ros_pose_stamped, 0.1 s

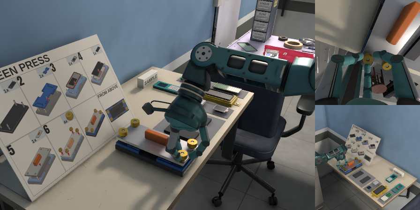R 471 181 903, 0 0 -100, 12 -99 0, 28, tips 0 -20 150, 21 12 152, -20 12 152. Base. Camera 81 675 1392, 61 -62 -49, -70 -71 3
pose: {position: {x: 0.4714, y: 0.1811, z: 0.9027}, orientation: {x: 0.998, y: 0.061, z: 0.001, w: 0.002}}
gripper: {position: 0.0282}
thumb: {thumb_x: 0.0000, thumb_y: -0.0198, thumb_z: 0.1501}
index: {index_x: 0.0207, index_y: 0.0120, index_z: 0.1516}
middle: {middle_x: -0.0203, middle_y: 0.0117, middle_z: 0.1518}
base: {forward: 0.0000, left: 0.0000, turn_left: 0.000}

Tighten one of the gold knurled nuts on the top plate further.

pose: {position: {x: 0.4723, y: 0.1807, z: 0.9026}, orientation: {x: 0.999, y: 0.052, z: 0.001, w: 0.002}}
gripper: {position: 0.0206}
thumb: {thumb_x: 0.0000, thumb_y: -0.0253, thumb_z: 0.1527}
index: {index_x: 0.0117, index_y: 0.0070, index_z: 0.1526}
middle: {middle_x: -0.0113, middle_y: 0.0067, middle_z: 0.1528}
